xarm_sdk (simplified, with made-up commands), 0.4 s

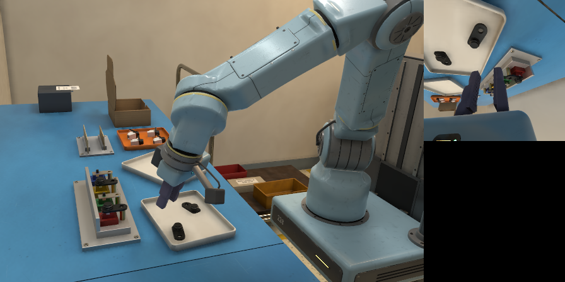R 536 112 77, 22 -26 -94, 78 63 1, 23. Camera 701 733 419, -35 -87 -34, -93 35 5
arm.set_servo_cartesian([536.3, 112.3, 76.5, 179.3, 19.8, 128.5])
arm.set_gripper_position(269)

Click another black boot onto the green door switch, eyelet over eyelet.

arm.set_servo_cartesian([510.5, 117.9, 46.6, 179.6, 20.4, 119.0])
